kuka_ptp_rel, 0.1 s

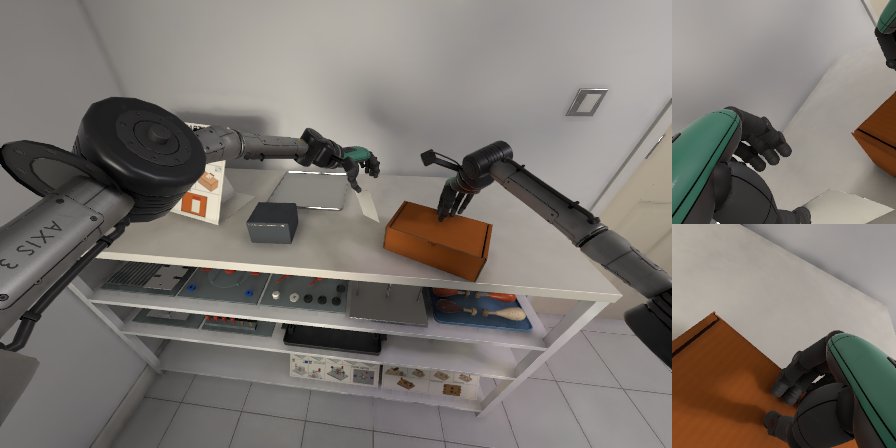R joints 74 27 -58 63 44 -70 45, 693 -185 996, 0 11 -99, 98 -21 -2, 14, tips 15 32 124, 21 61 125, 4 61 125, -13 62 122, -28 64 109. L joints 108 8 -141 44 18 21 112, 744 25 1054, 31 -28 -91, -69 59 -42, 50, tips 15 -14 124, 21 -79 125, 4 -79 126, -12 -79 122, -27 -82 110. Torso joints 301. Base. Head 9 33. Camera 116 14 1371, 79 12 -60, 15 -99 -1

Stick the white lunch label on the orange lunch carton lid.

R: GRIP(20.5)
L: GRIP(50.1)
